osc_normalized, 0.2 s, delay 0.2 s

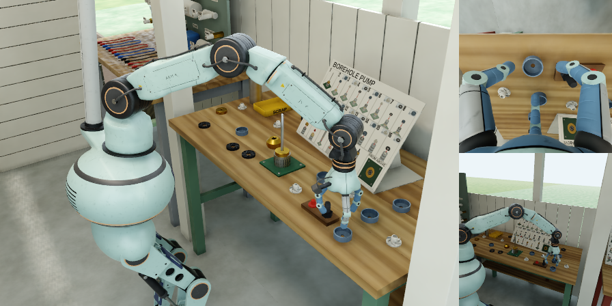R 349 -531 83, 0 0 -100, 50 86 0, 77, tips 0 -46 147, 40 23 147, -40 23 147. Base. Camera -421 -1302 880, 43 76 -49, 86 -52 -6

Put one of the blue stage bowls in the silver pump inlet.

[0.000, 0.000, 0.000, 0.000, 0.000, 0.000, -0.08, 0.000, 0.000, 0.000, 0.000, 0.000, 0.000, 0.000, 0.000, 0.000, 0.000, 0.000, 0.000]
